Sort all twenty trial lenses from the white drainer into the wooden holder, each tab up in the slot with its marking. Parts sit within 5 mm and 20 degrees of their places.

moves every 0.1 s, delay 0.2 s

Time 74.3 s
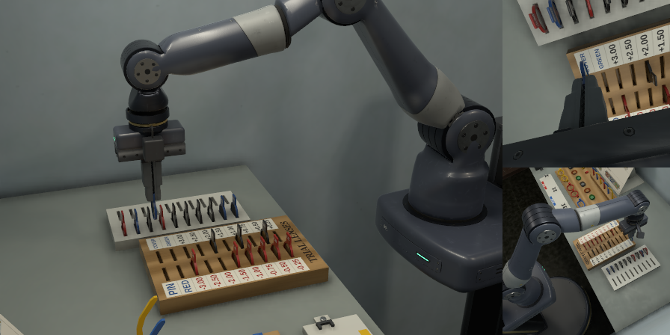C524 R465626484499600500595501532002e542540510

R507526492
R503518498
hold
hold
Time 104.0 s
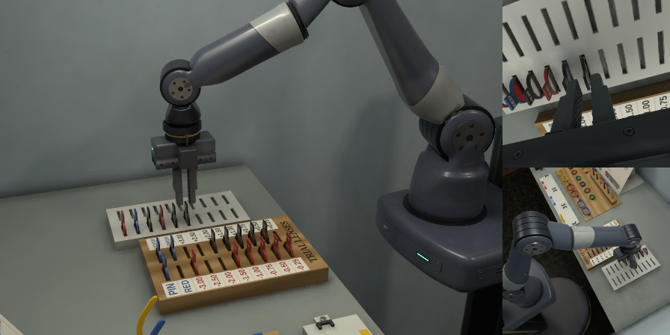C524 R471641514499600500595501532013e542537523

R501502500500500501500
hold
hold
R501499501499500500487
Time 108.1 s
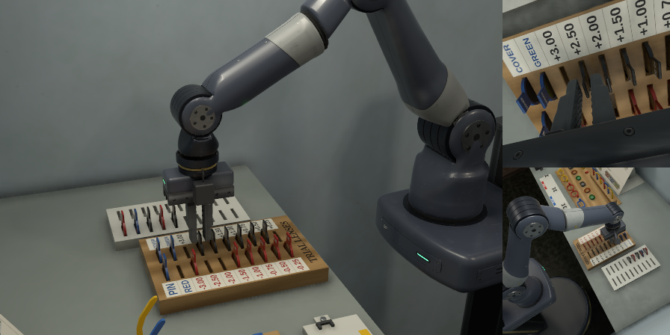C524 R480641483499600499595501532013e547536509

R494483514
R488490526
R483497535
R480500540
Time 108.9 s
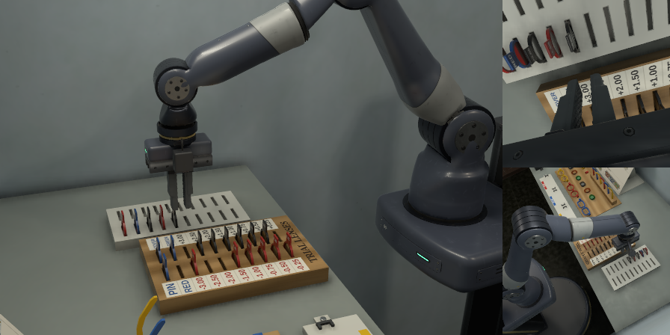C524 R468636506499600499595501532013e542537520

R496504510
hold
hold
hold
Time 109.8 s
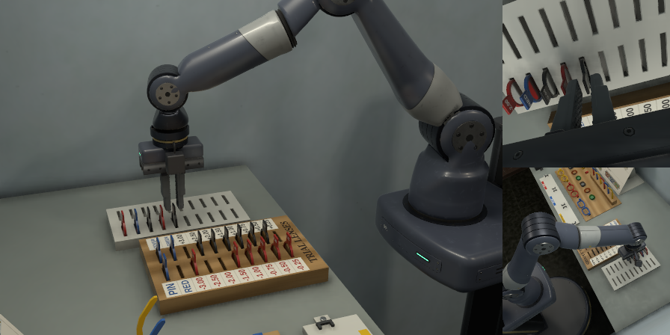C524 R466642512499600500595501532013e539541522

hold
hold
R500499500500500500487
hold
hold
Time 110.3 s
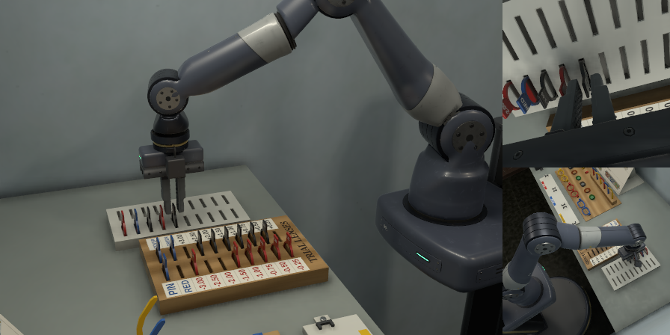C524 R466643511499600500595501532012e538541521

hold
R501494501
R501484501
R501473500
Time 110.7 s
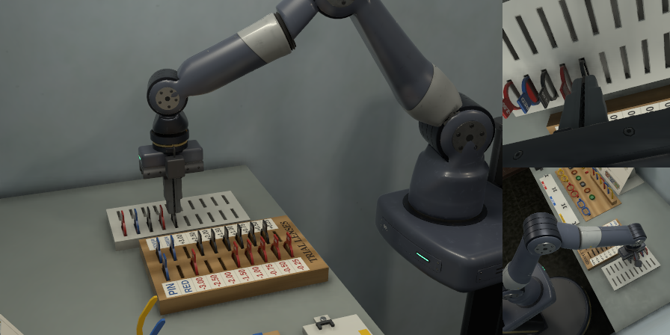C524 R466642511499600500595501532002e539541521

R503466499
R512467497
R526473492
R538483487
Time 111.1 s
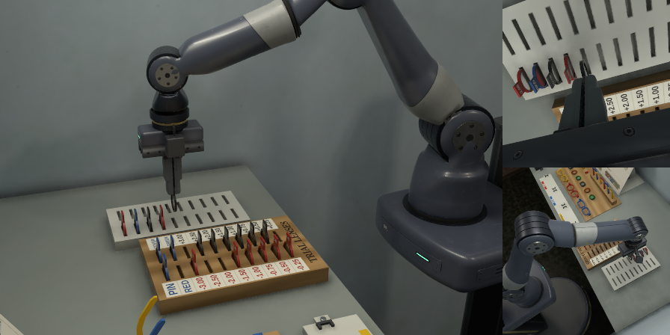C524 R468629511499600500595501532002e545535522

R545492485
R548498485
R549499484
R548499484
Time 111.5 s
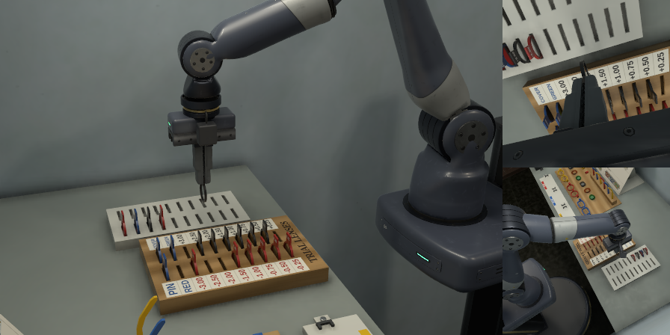C524 R486625504498600500595502532002e559526521

R547499485
R544503486
R540508487
R529516491
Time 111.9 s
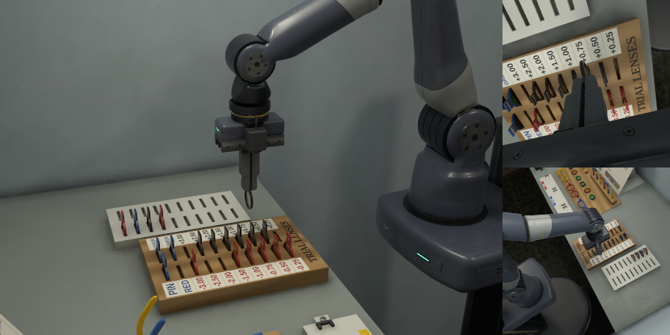C524 R507625498498600500595502532002e574520521

R516526495
R506525498
R501512500
hold
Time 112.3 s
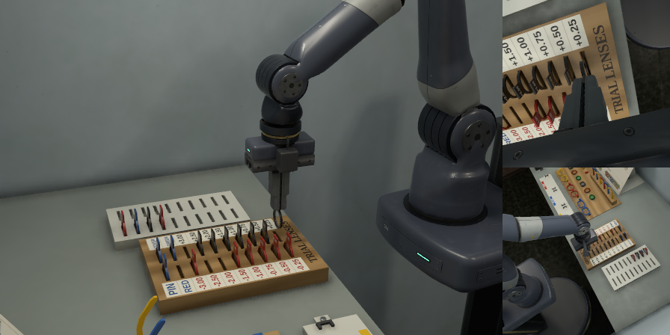C524 R515635495499600500595501532002e574520519

hold
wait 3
R499499501
hold
hold
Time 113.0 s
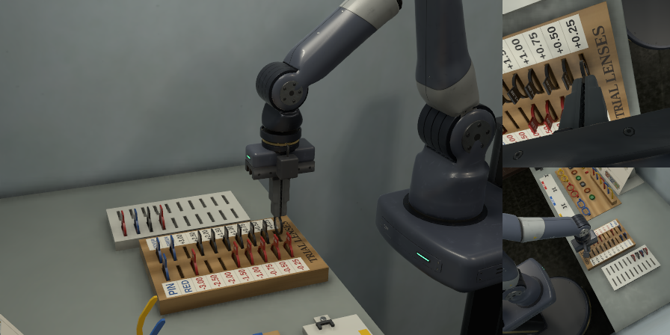C524 R515635495499600499595501532002e574520519

hold
R500507500
R500514501
R501515501
R501512501
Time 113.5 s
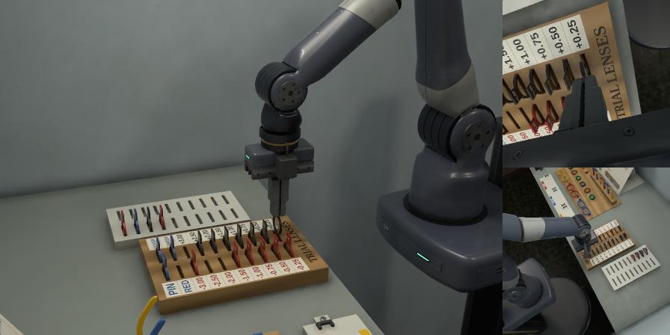C524 R514637495499600499595501532002e571521518

R501507500
hold
hold
R500500501500500500511
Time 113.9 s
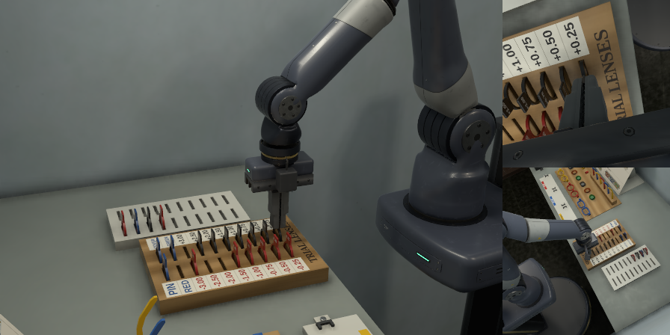C524 R514642495499600499595501532002e569522517

hold
hold
hold
R500498500
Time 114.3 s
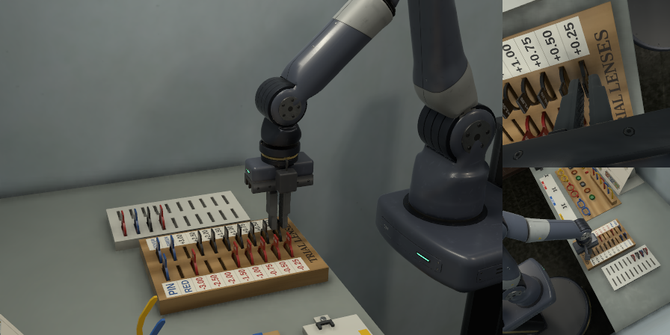C524 R514642495499600500595501532013e569522517

R500490500
R498482501
R487482505
R472488508
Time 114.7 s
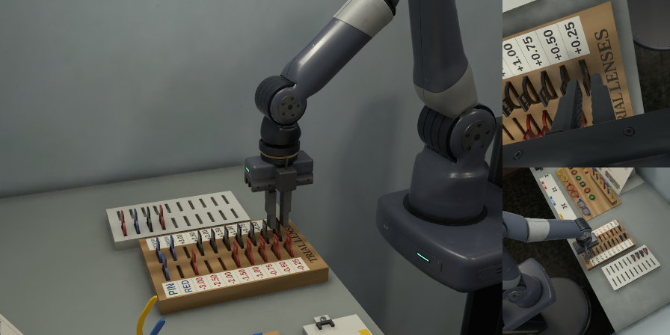C524 R514639495499600500595501532013e571521518

R460495511
R454500513
R452501514
R452501514
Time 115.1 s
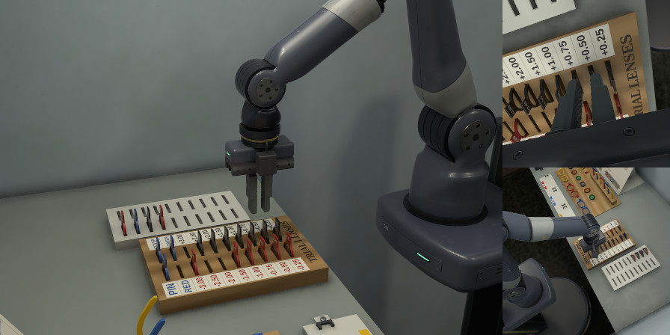C524 R501635498499600499595501532013e563525518

R451501514
R450502514
R451501514
R453501513
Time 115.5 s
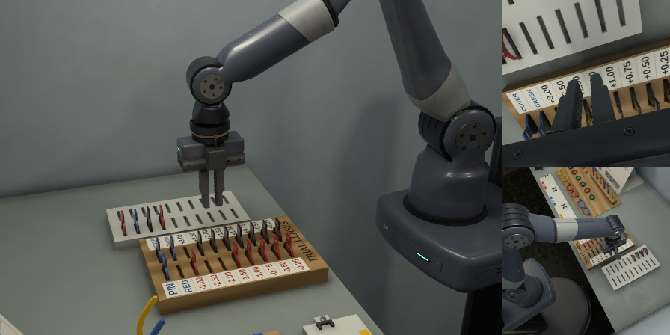C524 R479635504500600500595501532013e548533519

R465504510
R479507506
R490505503
hold
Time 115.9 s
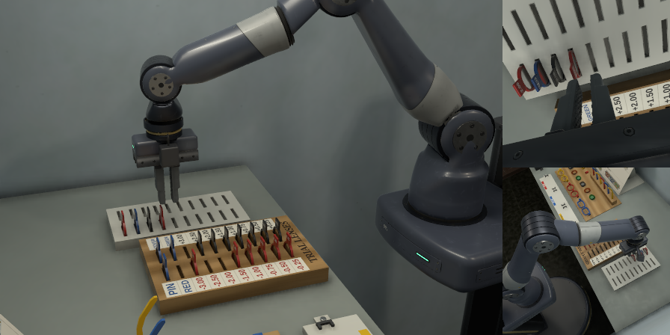C524 R461637509500600500595500532013e537542521

hold
hold
hold
hold
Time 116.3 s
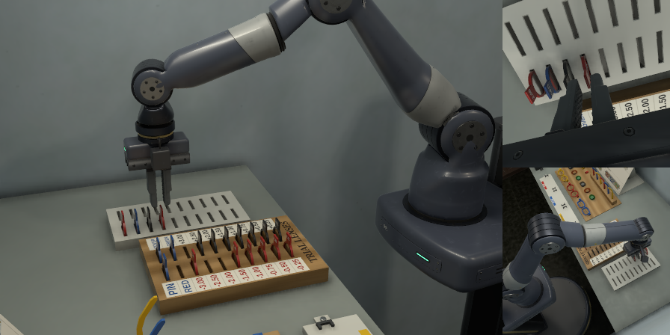C524 R460638510499600500595501532013e536543521

R502499500
hold
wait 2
R501507501
R500514501
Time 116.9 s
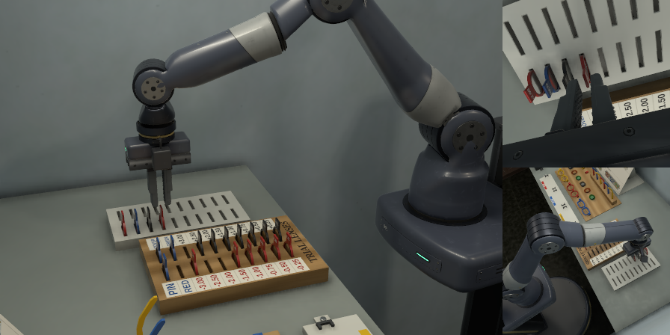C524 R460638509499600500595501532013e536543521

R500512501
R501506500
hold
hold
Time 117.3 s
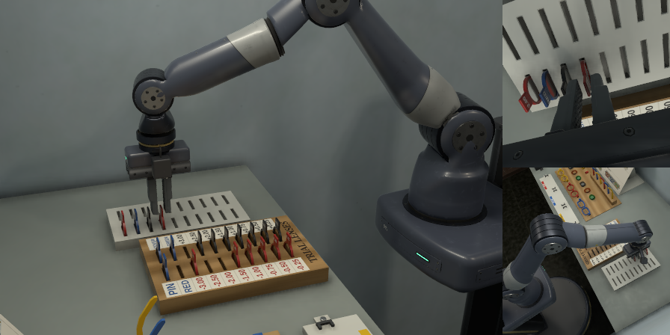C524 R460642510499600500595501532013e535545520

R501499501500500500487
hold
hold
hold
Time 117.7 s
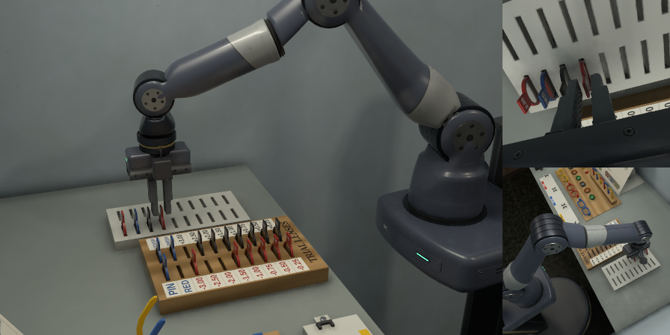C524 R460643510499600500595501532004e535545520

hold
hold
R501498500
R501489500
R501478500
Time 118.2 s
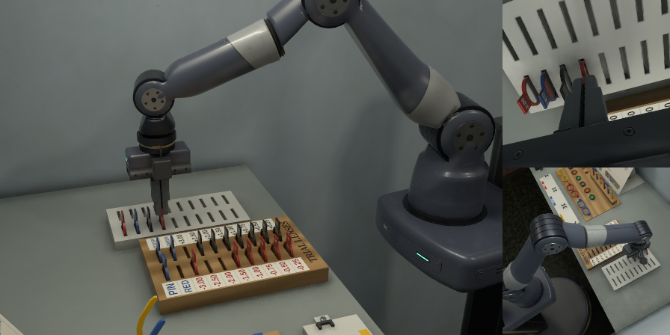C524 R460643510499600500595501532002e535544520

R501469499
R503465496
R511469484
R518477473
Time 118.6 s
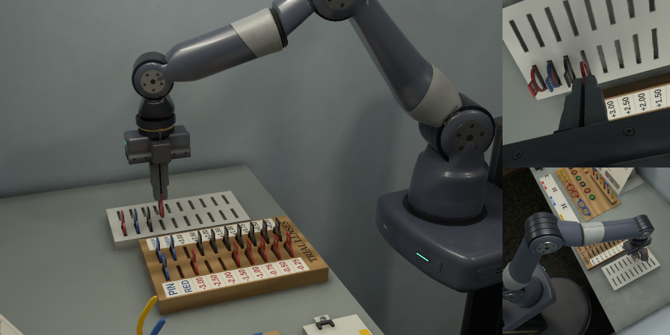C524 R461631509499600500595501532002e539540521

R522488467
R523496465
R523499465
R523499465
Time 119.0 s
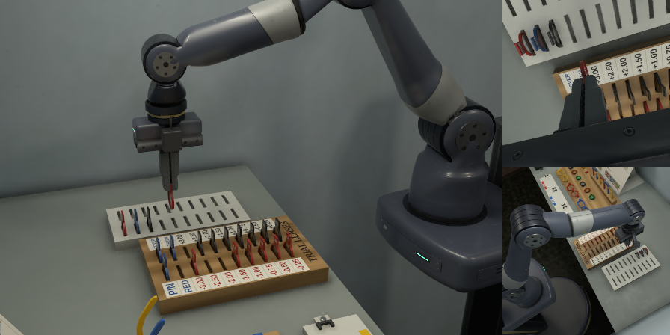C524 R469625495499600500595501532002e546535515

R523499465
R523500465
R522505468
R519512471
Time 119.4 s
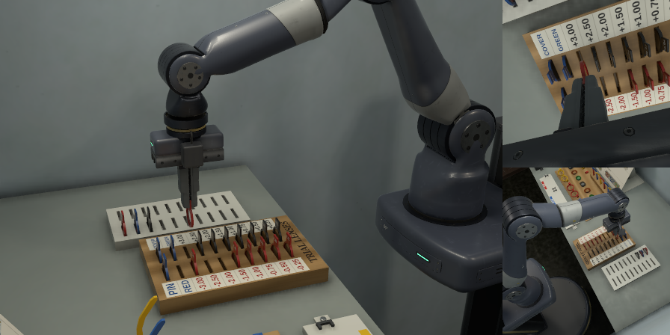C524 R479625479499600500595501532002e551533509

R513521481
R506526492
R502518499
hold
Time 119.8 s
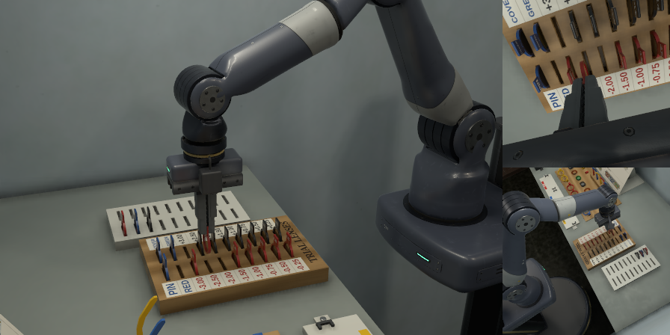C524 R485633470499600500595501532002e551534504

hold
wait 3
R500500502
hold
hold
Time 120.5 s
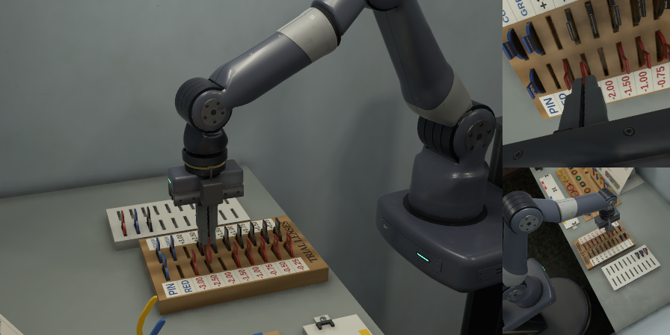C524 R485635470499600500595501532002e551535504

hold
R501507500
R501514500
R501515500
R501511501
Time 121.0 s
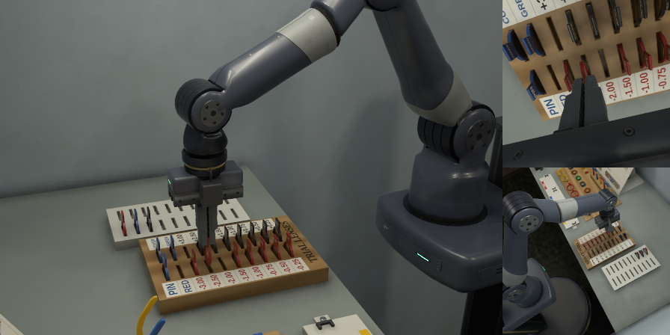C524 R485637470499600500595501532002e550536504

R501506501
hold
hold
R501500501500499500511
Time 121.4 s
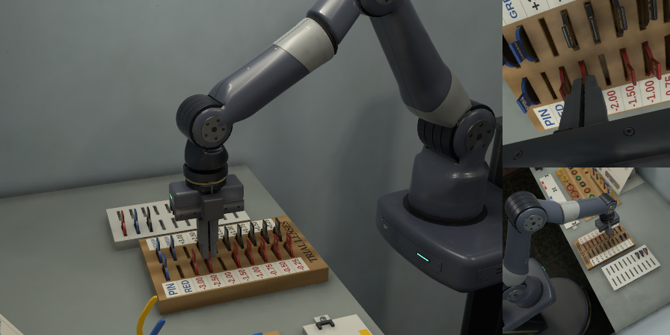C524 R485642470499600500595501532002e548537503

hold
hold
hold
R500497500
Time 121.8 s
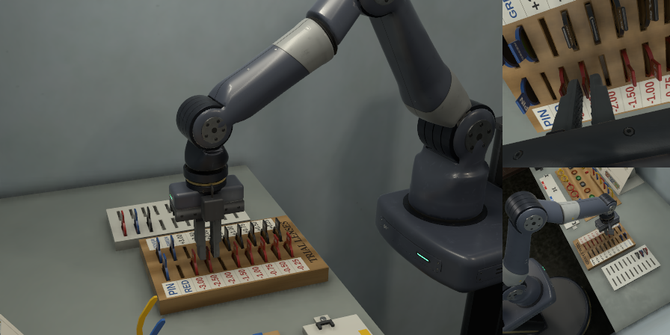C524 R485642470499600500594501533013e548537503

R500489500
R499482502
R491483512
R482489524
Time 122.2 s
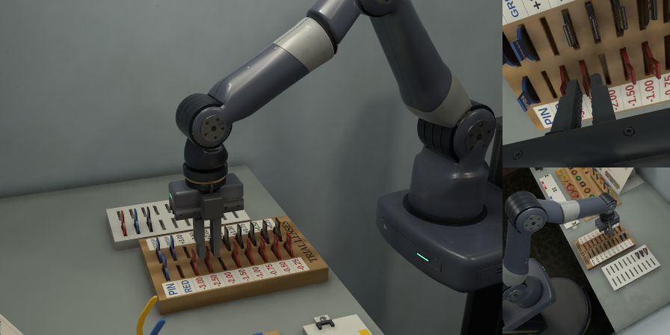C524 R485639470499600500594501533013e550536504

R474496534
R468500540
R466502544
R466501544
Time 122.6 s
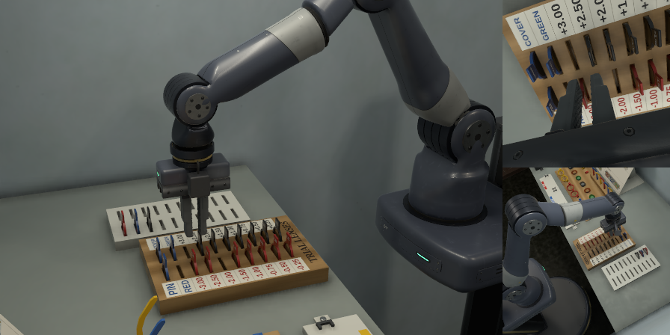C524 R476635482499600500594501533013e545538510

R466501544
R467502542
R475504531
R486505518
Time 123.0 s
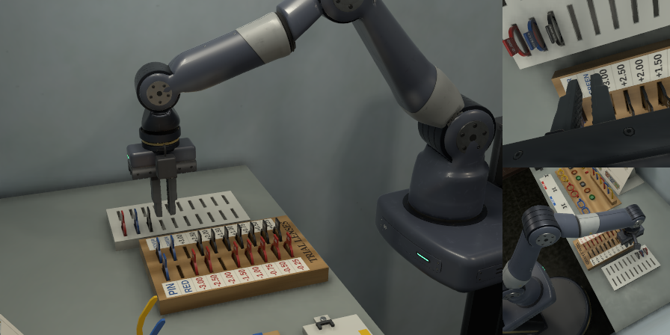C524 R460636501500600500594500533013e535544518

R494503509
hold
hold
hold
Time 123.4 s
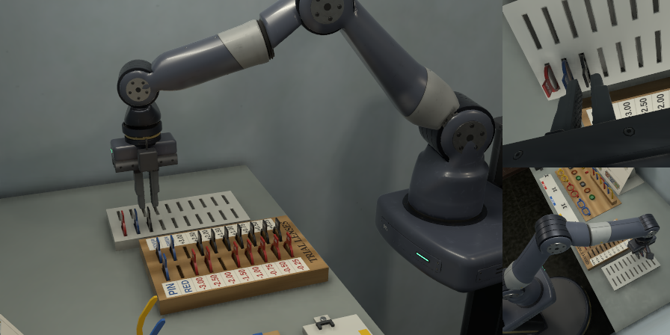C524 R455638508500600500594500533013e532547520

hold
hold
R501499499
hold
hold
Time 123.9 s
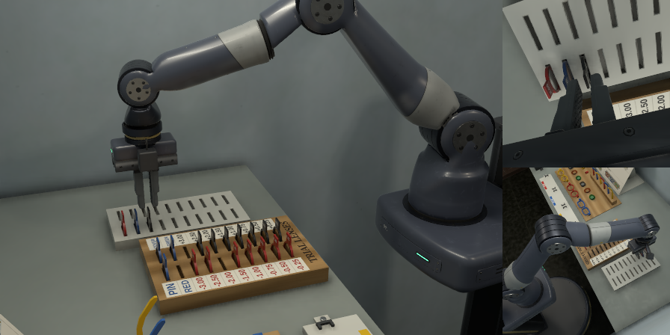C524 R455638508499600500594501533013e532547519

hold
R501507501500501501500
R501514501
R502513501
R501507500
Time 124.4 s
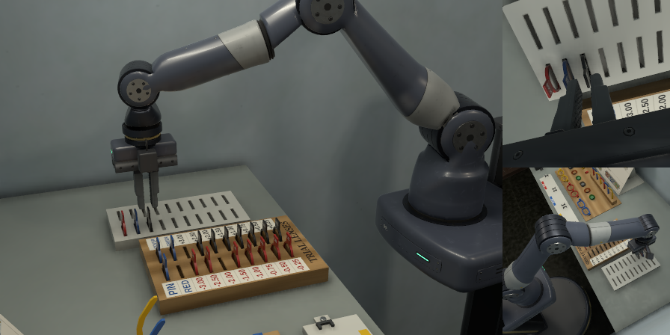C524 R455640508499600500595501532013e532548519

hold
hold
R501499501500500500487
hold
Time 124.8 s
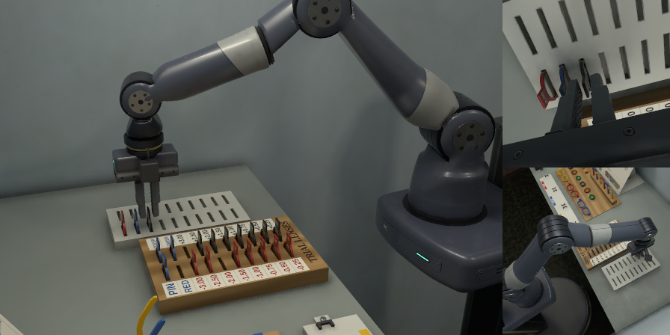C524 R455643507499600500595501532013e531549519

hold
hold
R501497500
R501488500
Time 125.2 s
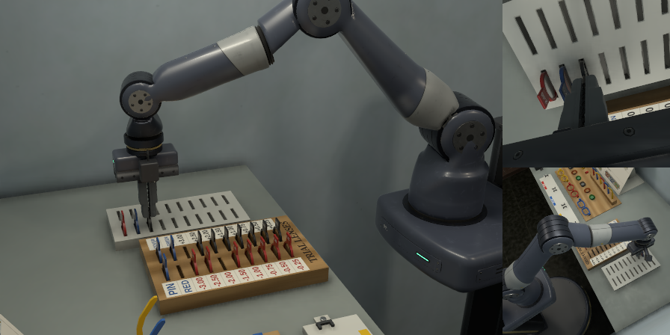C524 R455643508499600500595501532002e531549519

R501478500
R502469499
R504465496
R512470486
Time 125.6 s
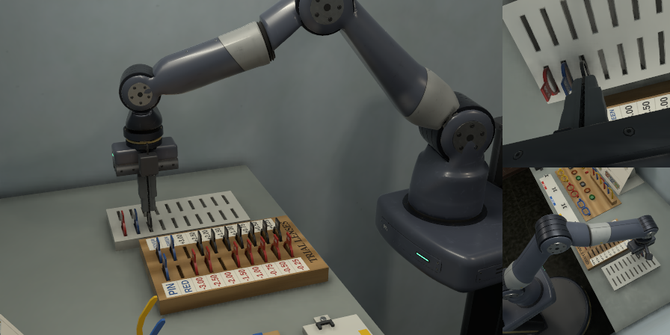C524 R455636507498600500595501532002e534546519

R520479475
R523489471
R522496473
R521499474
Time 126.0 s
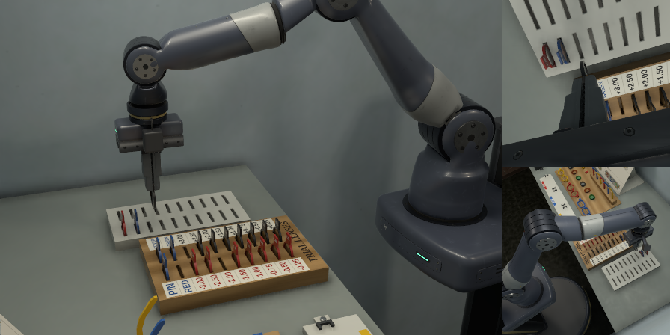C524 R461625500498600500595502532002e541539516

R521500474
R522505473
R521511474
R515521482
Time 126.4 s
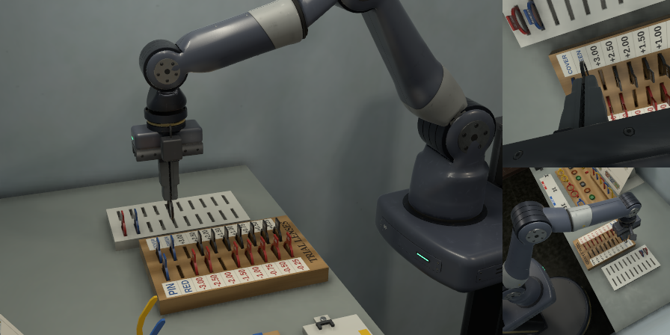C524 R470625488498600500595502532002e546536511

R507526493
R503518499
hold
hold
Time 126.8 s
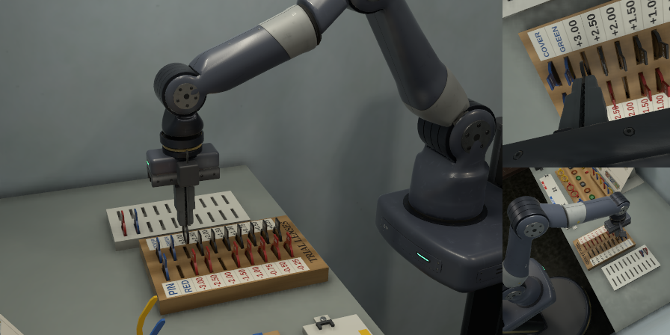C524 R475635481499600500595501532002e546537508

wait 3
R500499501
hold
hold
R500499501
